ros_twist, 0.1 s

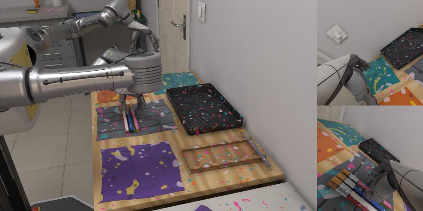R 470 83 838, 0 0 -100, 100 7 0, 22, tips 15 32 135, 25 70 136, 7 69 135, -11 70 132. L 578 347 1007, 0 0 -100, -100 0 0, 104, tips 9 10 133, 25 -112 135, 7 -113 135, -11 -113 131. Base. Camera 375 -924 1427, 18 85 -49, 97 -22 -4

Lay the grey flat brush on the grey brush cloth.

right_twist: {linear: {x: 0.001, y: -0.016, z: 0.056}, angular: {x: 0.00, y: 0.00, z: 0.00}}
right_gripper: {position: 0.022}
right_thumb: {thumb_x: 0.000, thumb_y: 0.000, thumb_z: 0.000}
right_index: {index_x: 0.000, index_y: 0.000, index_z: 0.000}
right_middle: {middle_x: 0.000, middle_y: 0.000, middle_z: 0.000}
right_ring: {ring_x: 0.000, ring_y: 0.000, ring_z: 0.000}
left_twist: {linear: {x: 0.000, y: 0.000, z: 0.000}, angular: {x: 0.00, y: 0.00, z: 0.00}}
left_gripper: {position: 0.104}
left_thumb: {thumb_x: 0.000, thumb_y: 0.000, thumb_z: 0.000}
left_index: {index_x: 0.000, index_y: 0.000, index_z: 0.000}
left_middle: {middle_x: 0.000, middle_y: 0.000, middle_z: 0.000}
left_ring: {ring_x: 0.000, ring_y: 0.000, ring_z: 0.000}
cmd_vel: {linear: {x: 0.000, y: 0.000}, angular: {z: 0.00}}
